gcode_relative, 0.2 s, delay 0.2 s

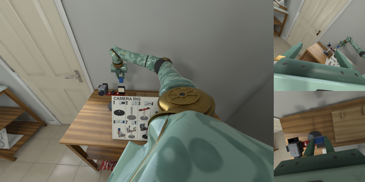R 469 -579 288, 14 -26 -96, -90 -44 -2, 31. L 370 249 344, 68 -73 -7, -64 -64 43, 110. Base. Head -63 38. Camera 71 -77 647, 36 -70 -62, -89 -46 0

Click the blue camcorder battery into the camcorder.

T1 G91 G1 X29.6 Y21.3 Z-2.3 A-0.1 B0.2 C-1.0 S20.9
